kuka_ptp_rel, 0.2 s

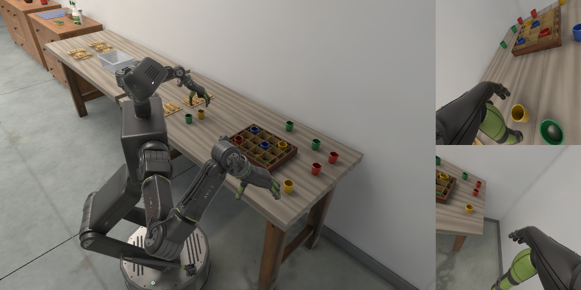R joints -15 86 60 115 91 -98 22, 347 -430 293, 0 0 -100, 100 0 0, 96, tips 15 -12 123, 21 106 124, 4 106 125, -13 107 122, -28 104 102. L joints 88 115 -89 115 103 -54 -20, 311 489 103, 0 -1 -100, -96 28 0, 77, tips 15 0 124, 24 -93 125, 6 -93 125, -10 -40 66, -21 -39 59. Torso joints 337. Base. Camera 88 -1054 1012, 17 77 -62, 98 -22 0

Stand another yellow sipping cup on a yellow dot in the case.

L: PTP_REL {A1 -0.22, A2 0.64, A3 -1.36, A4 -0.79, A5 0.25, A6 1.36, A7 -1.04}
L: GRIP(77.4)
